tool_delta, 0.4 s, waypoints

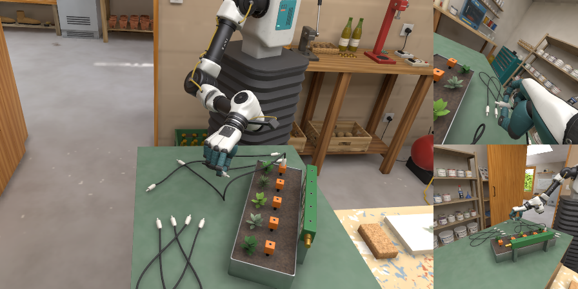R 59 574 735, -15 92 -36, -48 -38 -79, 1, tips 19 35 106, 23 56 107, 7 45 63, -10 43 56, -22 42 51. Base. Camera 701, 5 54 84, 100 -9 0

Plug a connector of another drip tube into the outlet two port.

R548502479496505450499t502517490i498485490m500500500r500499500l500500500 B500500500
